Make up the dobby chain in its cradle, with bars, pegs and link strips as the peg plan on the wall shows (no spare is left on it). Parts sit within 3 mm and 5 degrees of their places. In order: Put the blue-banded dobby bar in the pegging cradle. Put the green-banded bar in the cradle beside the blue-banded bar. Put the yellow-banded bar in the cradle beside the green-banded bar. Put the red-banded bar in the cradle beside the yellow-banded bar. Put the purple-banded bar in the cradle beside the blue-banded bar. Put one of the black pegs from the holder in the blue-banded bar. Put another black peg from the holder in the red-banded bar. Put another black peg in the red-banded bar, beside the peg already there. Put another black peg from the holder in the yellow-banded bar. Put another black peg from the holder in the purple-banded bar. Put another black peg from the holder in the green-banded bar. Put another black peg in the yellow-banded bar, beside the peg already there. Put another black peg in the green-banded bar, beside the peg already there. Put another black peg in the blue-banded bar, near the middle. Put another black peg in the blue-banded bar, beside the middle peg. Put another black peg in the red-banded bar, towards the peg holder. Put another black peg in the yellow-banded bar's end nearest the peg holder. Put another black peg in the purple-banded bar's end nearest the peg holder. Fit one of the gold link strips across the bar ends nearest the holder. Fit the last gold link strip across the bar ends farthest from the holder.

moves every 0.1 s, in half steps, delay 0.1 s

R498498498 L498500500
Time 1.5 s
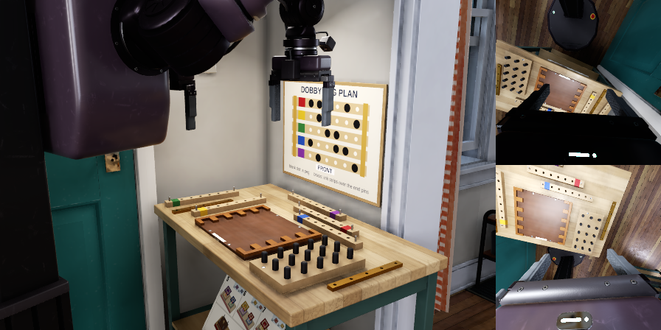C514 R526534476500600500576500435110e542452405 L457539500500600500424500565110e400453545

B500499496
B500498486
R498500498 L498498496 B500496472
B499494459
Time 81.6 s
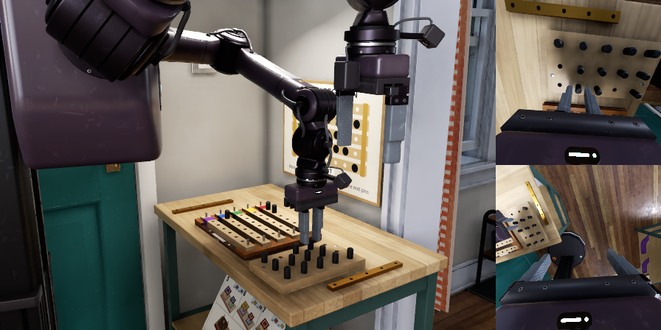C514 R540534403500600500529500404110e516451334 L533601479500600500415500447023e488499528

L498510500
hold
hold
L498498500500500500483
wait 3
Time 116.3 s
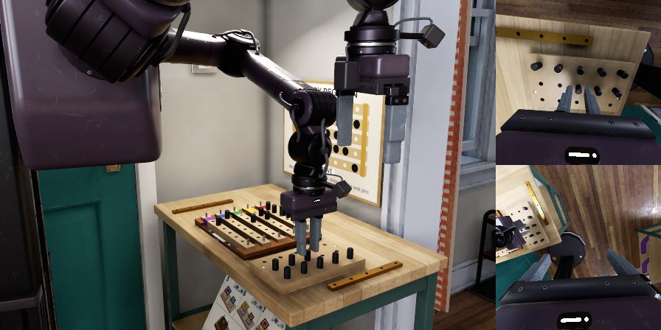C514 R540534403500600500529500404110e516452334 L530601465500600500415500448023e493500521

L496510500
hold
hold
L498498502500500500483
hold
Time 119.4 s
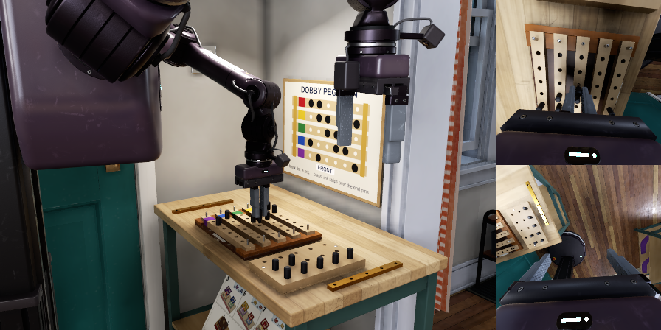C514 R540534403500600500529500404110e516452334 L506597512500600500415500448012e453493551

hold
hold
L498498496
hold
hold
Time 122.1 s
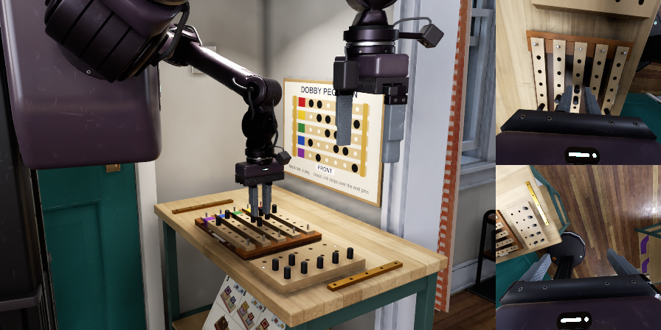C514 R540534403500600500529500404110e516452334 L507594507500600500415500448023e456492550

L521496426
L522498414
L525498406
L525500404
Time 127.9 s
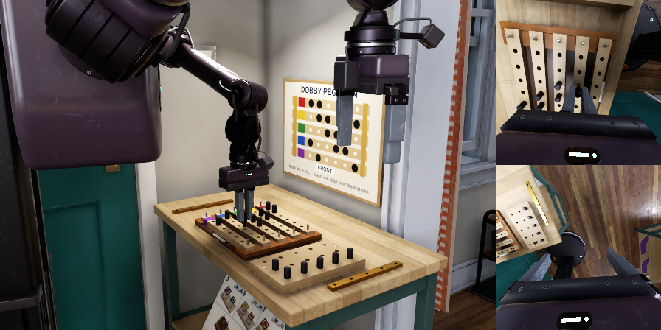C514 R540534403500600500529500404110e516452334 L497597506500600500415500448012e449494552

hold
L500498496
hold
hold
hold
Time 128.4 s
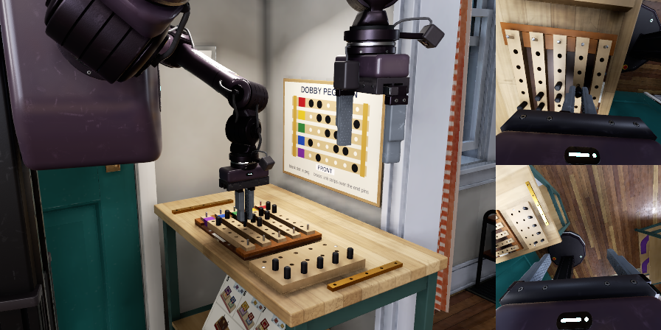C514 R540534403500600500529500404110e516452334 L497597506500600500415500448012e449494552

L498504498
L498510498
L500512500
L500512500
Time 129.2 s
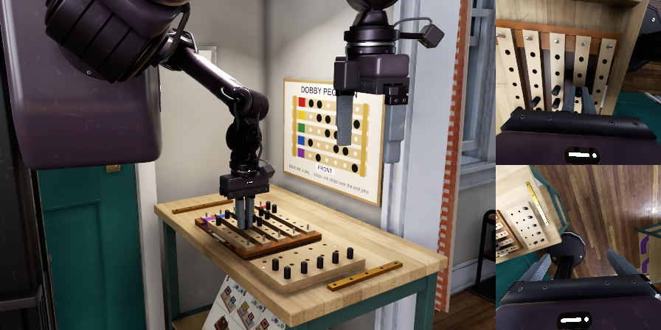C514 R540534403500600500529500404110e516452334 L497602506500600500415500448012e451496551

hold
L498502500500500500511
hold
hold
hold
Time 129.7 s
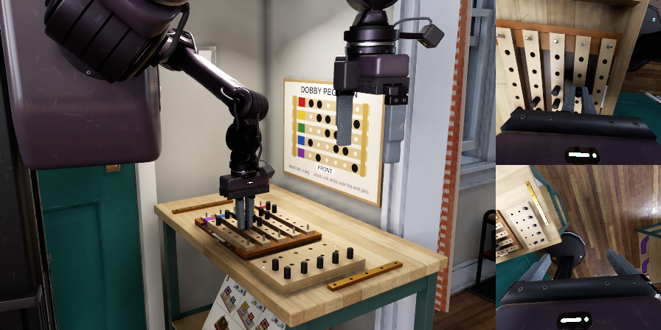C514 R540534403500600500529500404110e516452334 L497602506500600500415500448020e451496551

hold
hold
L498486498
L498464498
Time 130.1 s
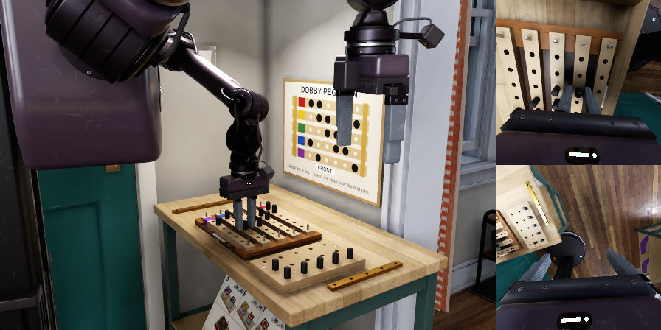C514 R540534403500600500529500404110e516452334 L497601506500600500415500448023e450496551

L503456488
L511466473
L522480454
L534492435
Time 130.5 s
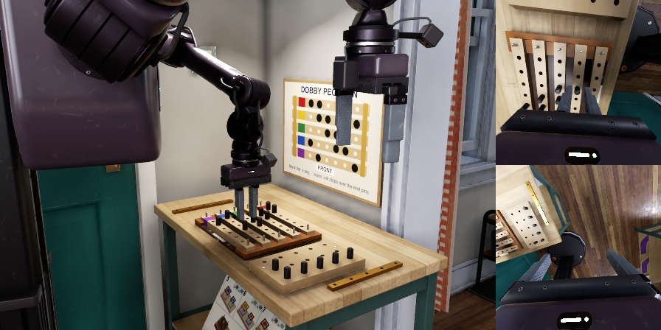C514 R540534403500600500529500404110e516452334 L500594500500600500415500448023e455494550

L542498418e594504459
L545498408e602500445
L547498406
L547498404
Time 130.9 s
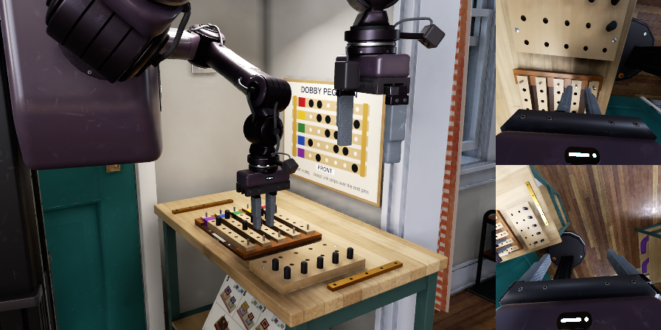C514 R541534403500600500529500404110e516451334 L510594481500600500415500448023e476495539

L547498404
L547498404
L544504412
L537514425
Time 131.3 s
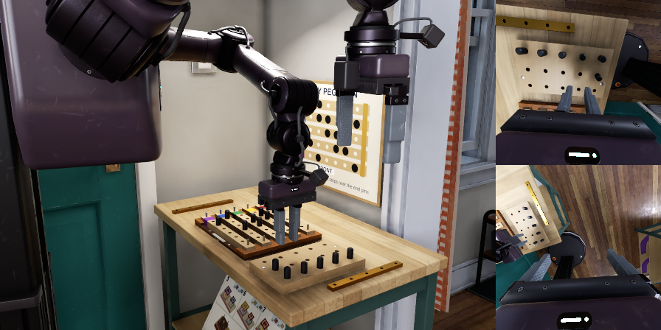C514 R540534403500600500529500404110e516451334 L521594460499600500415500448023e492498522

L527514444
L517506463
L508500483
L500498496
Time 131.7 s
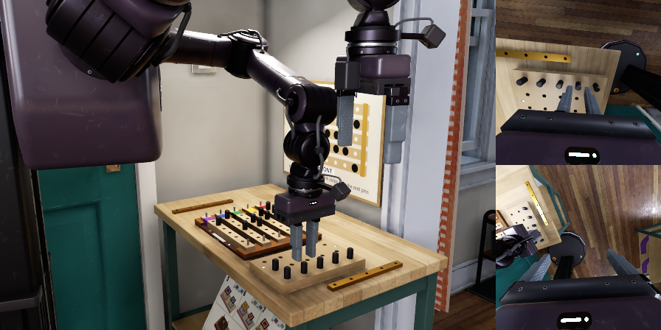C514 R540534403500600500529500404110e516452334 L526596451500600500415500448023e497500513

hold
L498500502
hold
hold
hold
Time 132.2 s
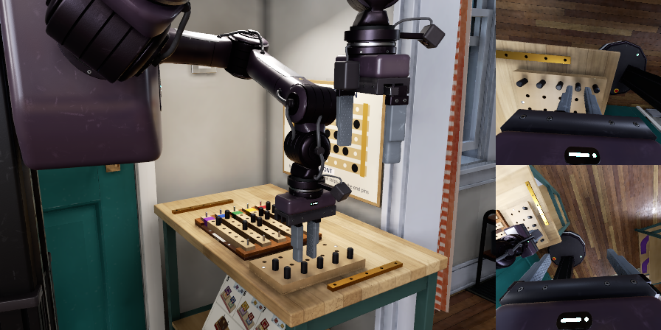C514 R540534403500600500529500404110e516452334 L526596451500600500415500448023e497500513

L496498504
hold
hold
hold
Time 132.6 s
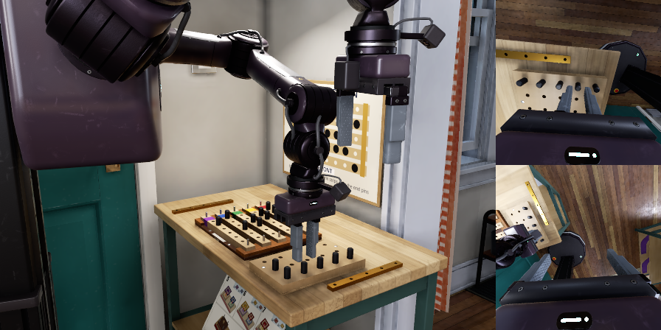C514 R540534403500600500529500404110e516452334 L526596451500600500415500448023e497500513

L498514502
L498530502
L498528502
L498520502500500498500
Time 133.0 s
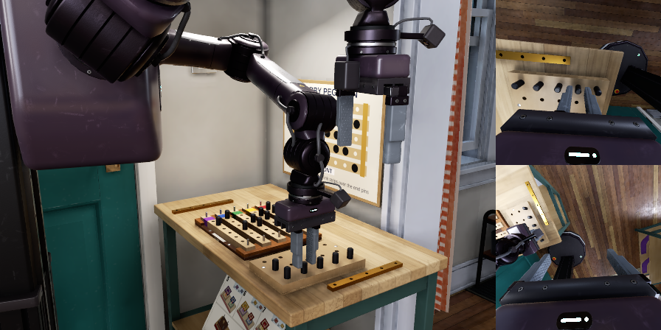C514 R540534403500600500529500404110e516452334 L526601451500600500415500448023e497502512

L498510500
hold
hold
L498498502500500500483
hold
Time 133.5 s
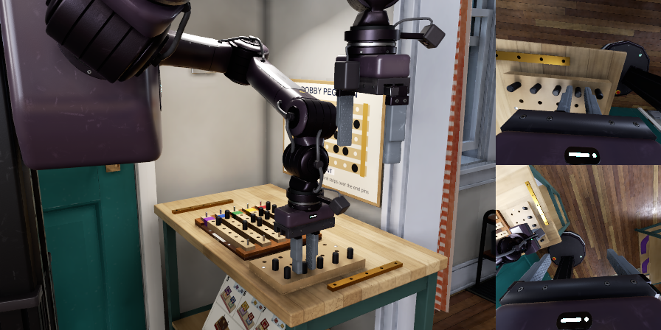C514 R540534403500600500529500404110e516452334 L526602451500600500415500448023e497503512

hold
hold
hold
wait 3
L498478502
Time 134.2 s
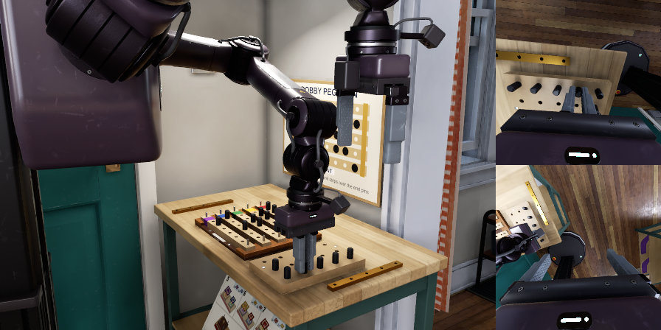C514 R540534403500600500529500404110e516452334 L526602451500600500415500448012e497503512

L496454504
L491444513e497462516
L483450529e492448523
L471470550e478458542
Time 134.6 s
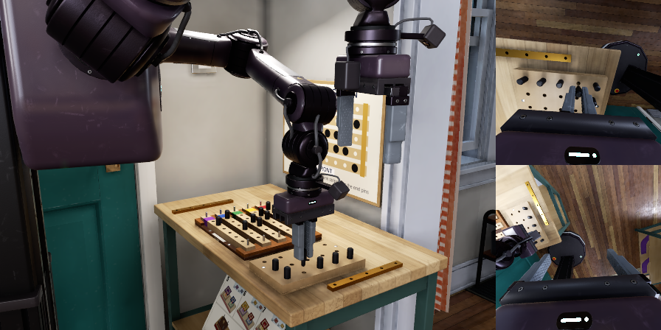C514 R540534403500600500529500404110e516451334 L525593453501600500415501448012e496495516

L461490569e462480561
L454498584e449490572
L451500594
L449500596
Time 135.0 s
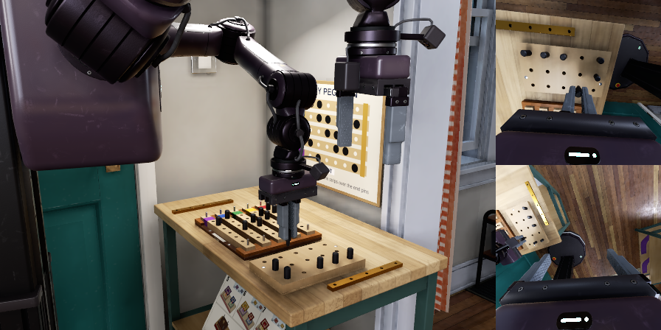C514 R540534403500600500529500404110e516452334 L517590469501600500415500448012e484491532

L447500595
L451498592
L456500584
L461506569
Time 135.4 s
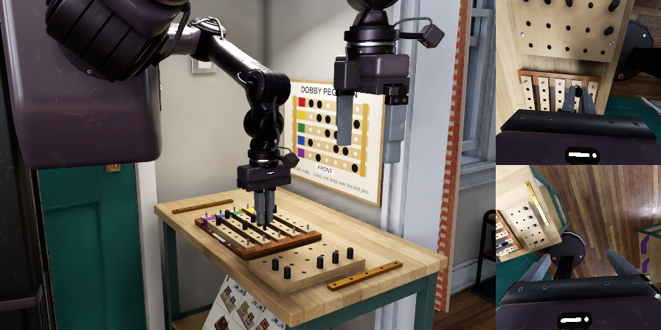C514 R540534403500600500529500404110e516452334 L506590490501600500415500448012e464490546

L471514550
L483524529
L493530511
L498520502
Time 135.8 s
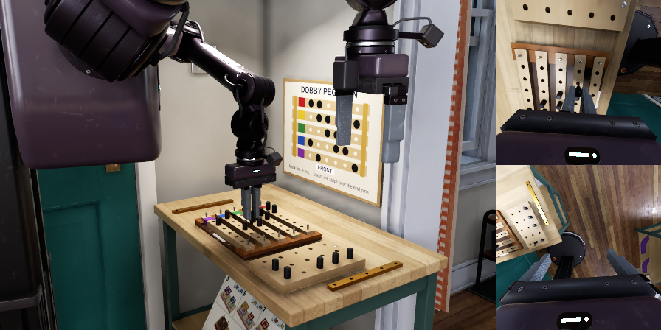C514 R540534403500600500529500404110e516452334 L500595500500600500415500448012e457492549

hold
hold
hold
hold
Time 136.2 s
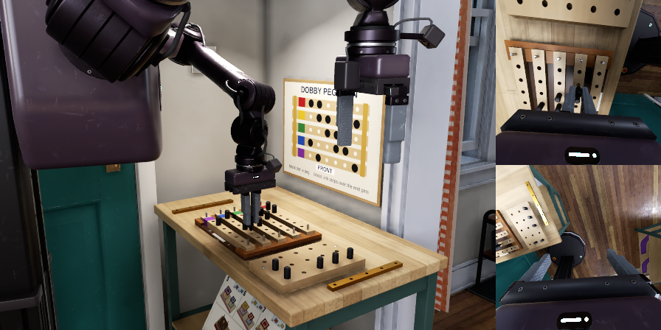C514 R540534403500600500529500404110e516452334 L500597500500600500415500448012e457492549

hold
L500498498
L500498496
hold
hold
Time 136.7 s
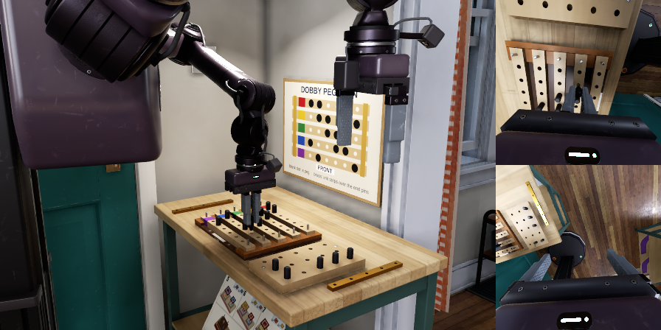C514 R540534403500600500529500404110e516452334 L501596499500600500415500448012e458492549

hold
L498504500
L498510500
L498512500
L500512500
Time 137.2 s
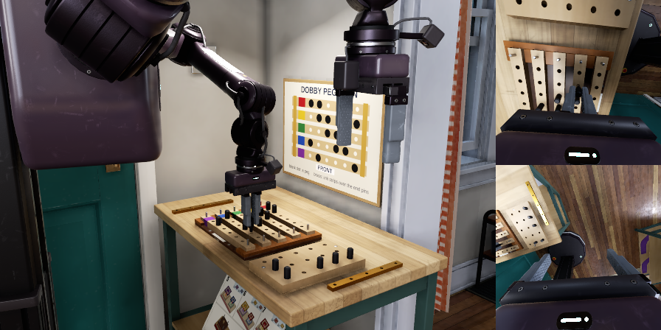C514 R540534403500600500529500404110e516452334 L501598500500600500415500448012e458493549

L498516500
L498518498
L498510498
hold
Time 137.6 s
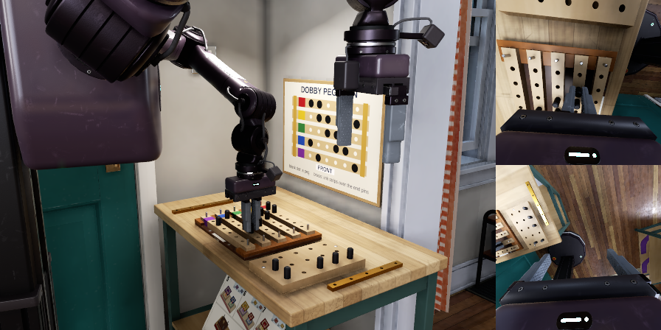C514 R540534403500600500529500404110e516452334 L501601500500600500415500448012e459495548

hold
L498500500500500500511
hold
hold
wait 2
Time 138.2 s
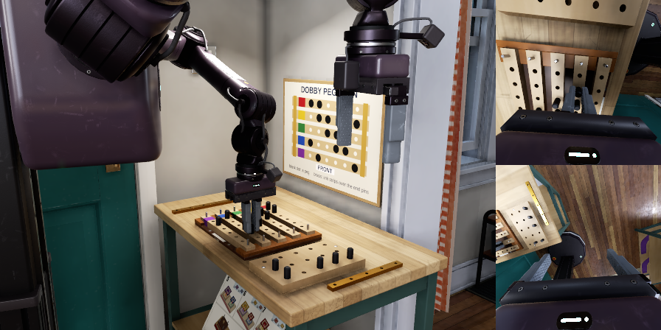C514 R540534403500600500529500404110e516452334 L501602500500600500415500448023e459495548

hold
L498488498
L498466498
L509458493
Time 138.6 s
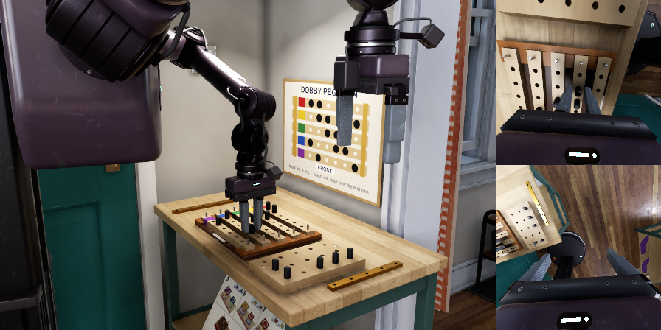C514 R540534403500600500529500404110e516452334 L501598499500600500415500448023e458493549

L520466484
L539480473
L560492461
L573498451
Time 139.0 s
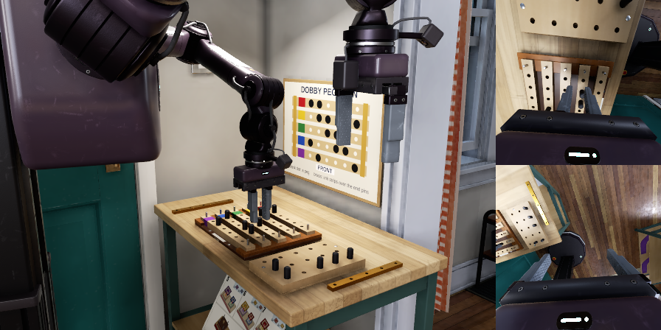C514 R540534403500600500529500404110e516452334 L510594494500600500415500448023e467492545

L582498443
L586498440
L586498440
L586498442
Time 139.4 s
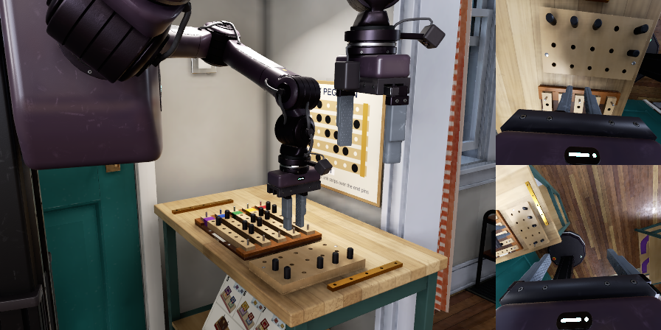C514 R540534403500600500529500404110e516452334 L529594481500600500415500448023e485494531

L584498444
L579504447
L569514454
L549514466
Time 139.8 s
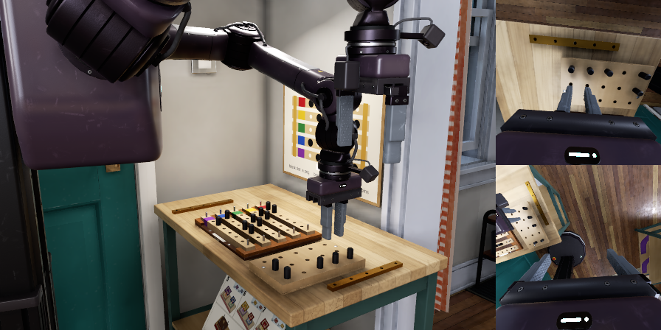C514 R540534403500600500529500404110e516452334 L547595469500600500415500448023e497496515

L530506481
L515500491
hold
hold
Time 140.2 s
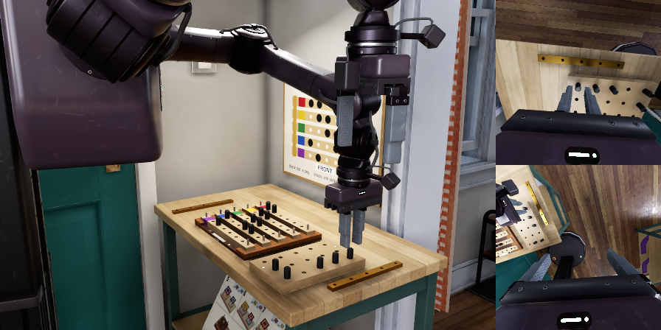C514 R540534403500600500529500404110e516452334 L552596466500600500415500448023e499497509

hold
L498498500
L498506500
L498522502
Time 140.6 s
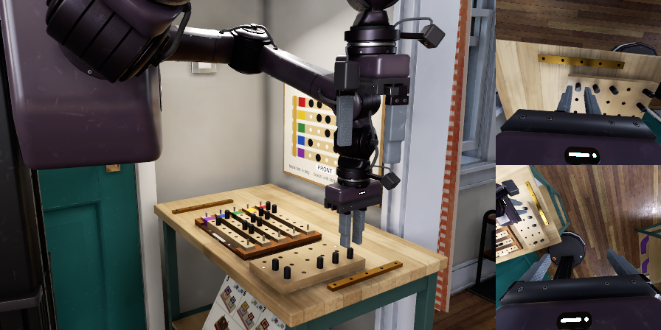C514 R540534403500600500529500404110e516452334 L552597466500600500415500448023e499497509

L496530502
L498524502
L498514502
hold
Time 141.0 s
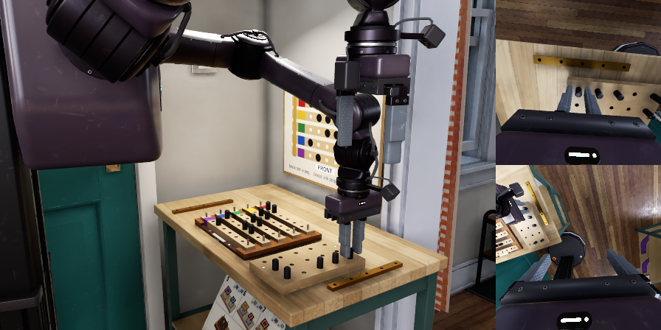C514 R540534403500600500529500404110e516452334 L552602467500600500415500448023e500500508

hold
L498498502498500500484
hold
hold
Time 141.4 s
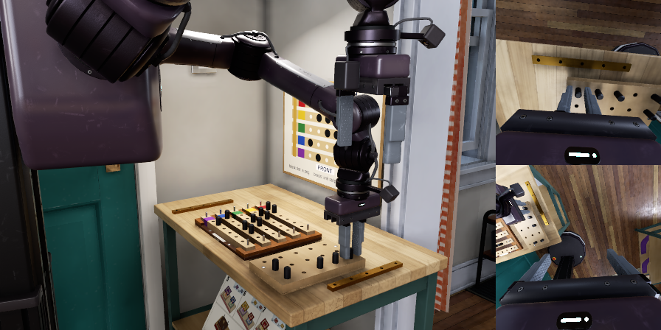C514 R540534403500600500529500404110e516452334 L552602467500600499415500448023e499501508

hold
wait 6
L496498502
hold
hold
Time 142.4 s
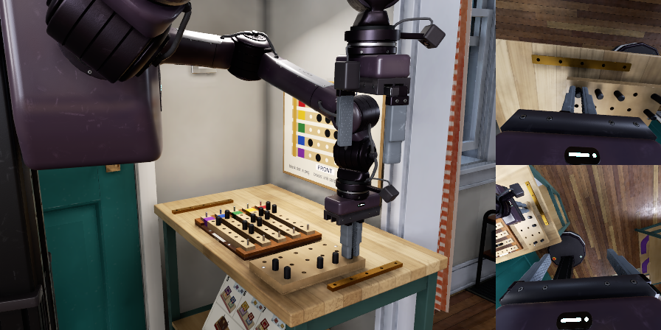C514 R540534403500600500529500404110e516452334 L552602467500600499415500448012e499501509

hold
L496476502
L496454504
L491446515
L483448529
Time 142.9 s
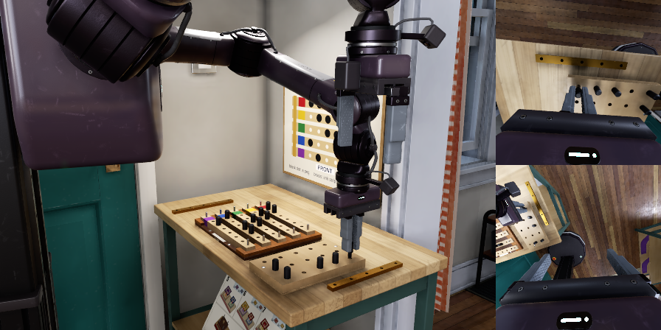C514 R541534403500600500529500404110e516452334 L552596467500600499415500448012e498496512

L473468552e478474544
L465490569
L458498584
L453500594
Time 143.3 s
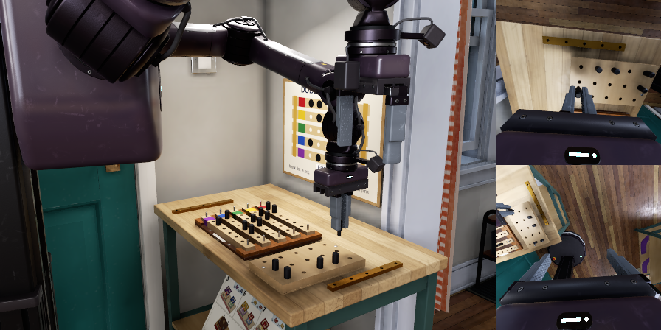C514 R540534403500600500529500404110e516452334 L545591480500600499415500448012e490492525

L451500598
L449498598
L451498592
L458500584
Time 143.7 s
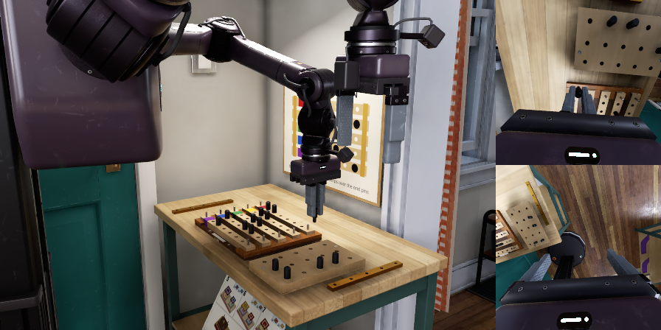C514 R540534403500600500529500404110e516452334 L535590501501600499415500448012e476490539

L465506571
L473514552
L483524527
L493530511
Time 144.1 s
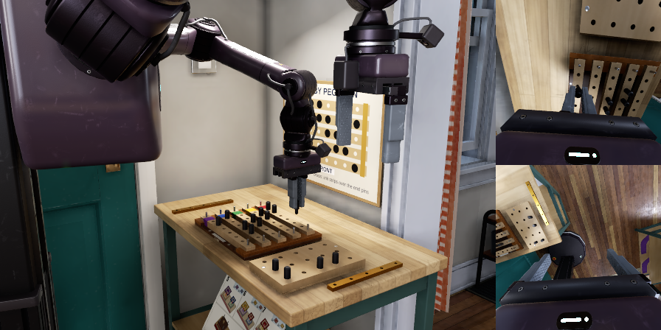C514 R540534403500600500529500404110e516452334 L528593515500600499415500448012e468491544

L498518502
L498504498
L498498498
hold
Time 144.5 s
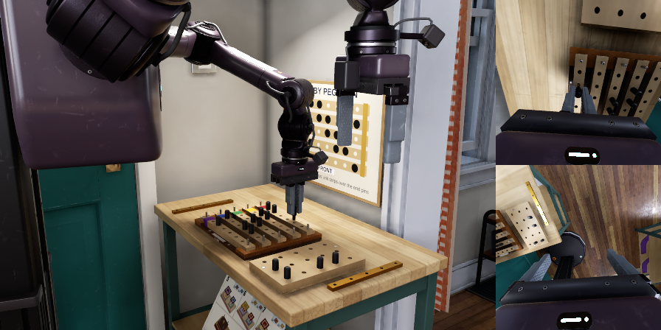C514 R540534403500600500529500404110e516452334 L528597516500600499415500448012e468492544

hold
hold
L500498498
L500498496
hold
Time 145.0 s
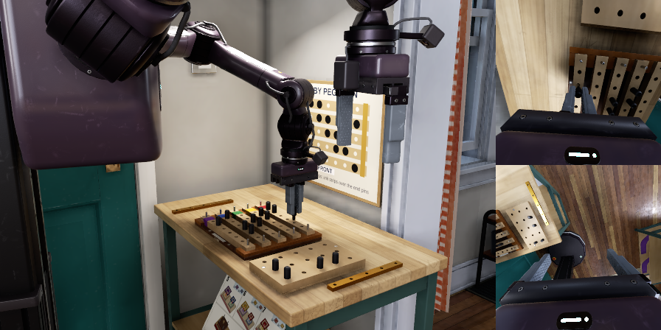C514 R540534403500600500529500404110e516452334 L528596516500600499415500448012e468492544

hold
hold
L498504500
L498510500
L498514498
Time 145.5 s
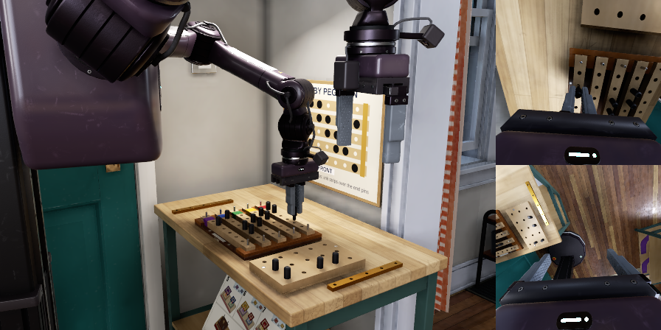C514 R540534403500600500529500404110e516452334 L528597516500600499415500448012e468493544

L498514498
L498516500e511500493
L498516500e511502493
L498508500
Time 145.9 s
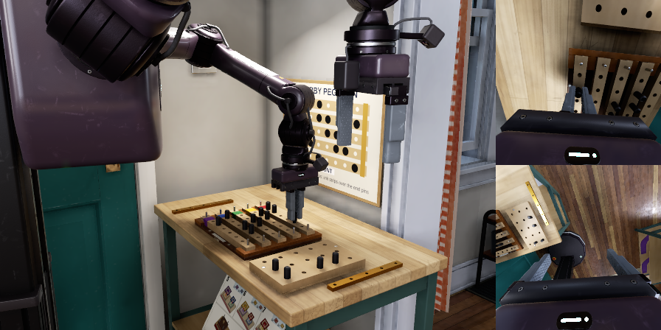C514 R540534403500600500529500404110e516451334 L528601516500600499415500448012e470494543

hold
hold
hold
L498502500500500500511
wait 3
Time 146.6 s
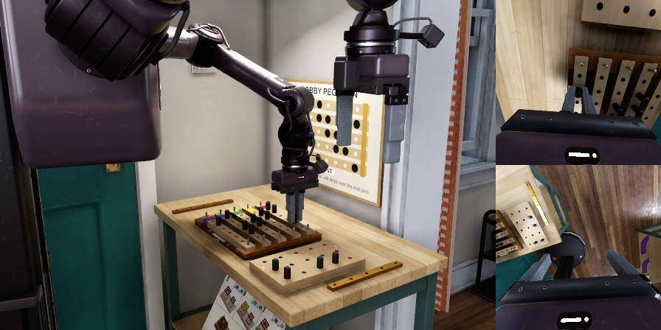C514 R540534403500600500529500404110e516451334 L528601516500600499415500448012e470494543

hold
hold
L498486498
L498466498
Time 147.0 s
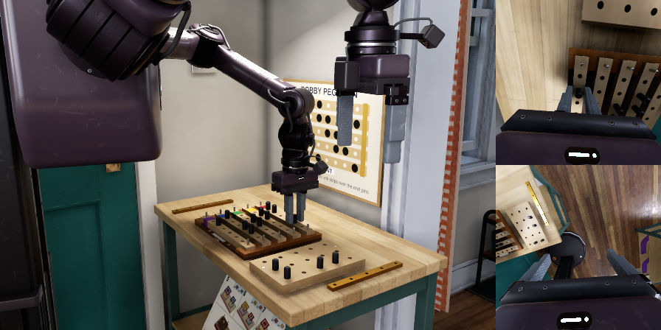C514 R540534403500600500529500404110e516451334 L528601516500600499415500448023e470494543

L499458490
L502464476
L510476459
L516490439
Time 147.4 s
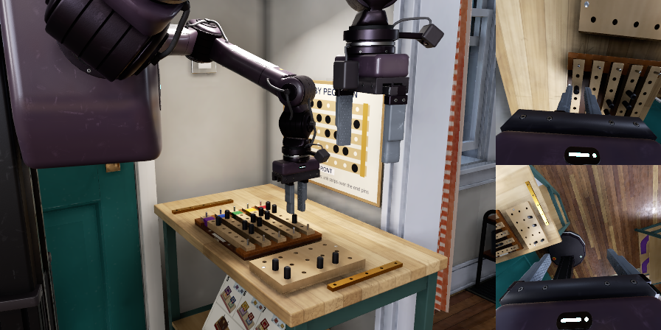C514 R540534403500600500529500404110e516451334 L529594511501600499415500448023e471491543

L519498421
L523500408
L525498402
L525498402
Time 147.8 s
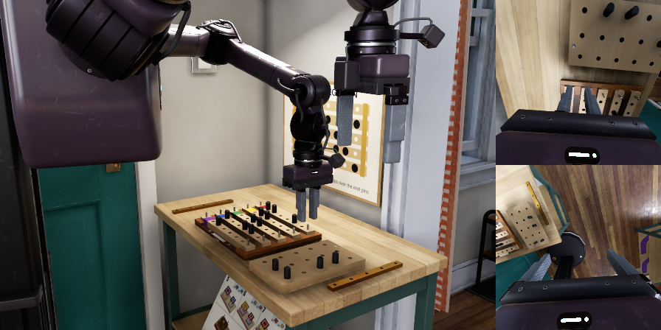C514 R540534403500600500529500404110e516451334 L535594491500600499415500448023e482493534

L525498404
L525498406
L522504412
L517514425e542510434
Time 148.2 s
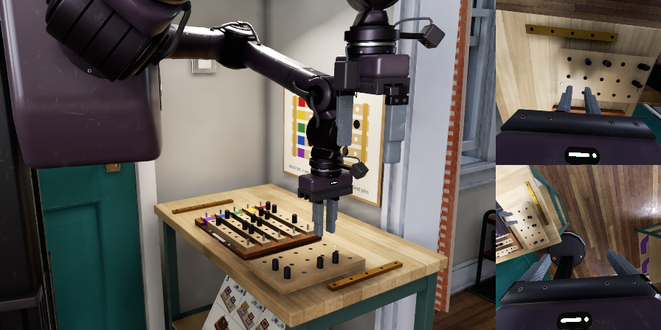C514 R540534403500600500529500404110e516451334 L541594470500600500415500448023e494496520

L513514445e531508447
L507506467e519508466
L501500484e510508483
L498498496
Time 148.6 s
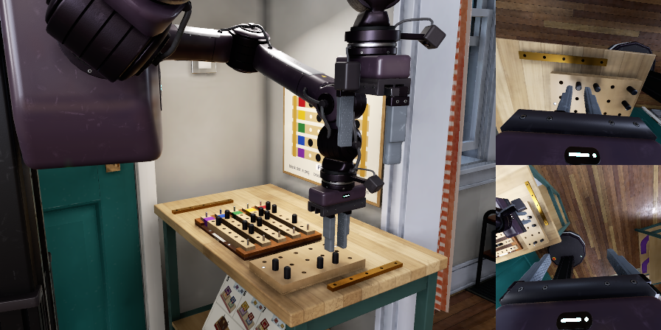C514 R540534403500600500529500404110e516452334 L543596461500600500415500448023e498497512

hold
hold
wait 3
L498498504
hold
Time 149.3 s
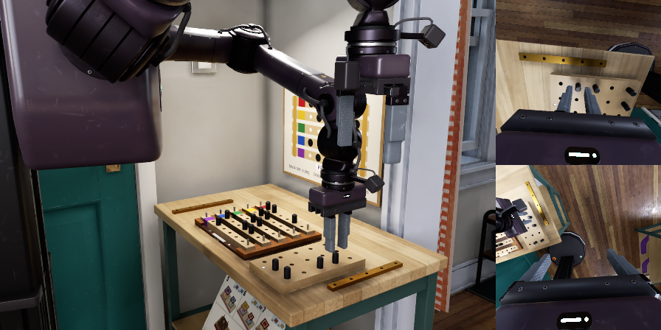C514 R540534403500600500529500404110e516452334 L543596461500600499415500448023e498497512

hold
hold
L496514502
L496530502
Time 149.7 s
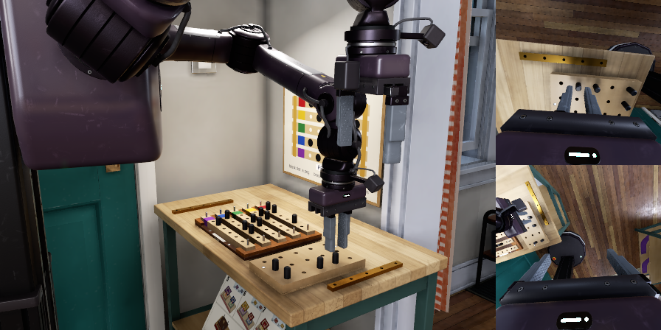C514 R540534403500600500529500404110e516452334 L543597462500600499415500448023e498497512

L498530500
L500520500
hold
L496502502
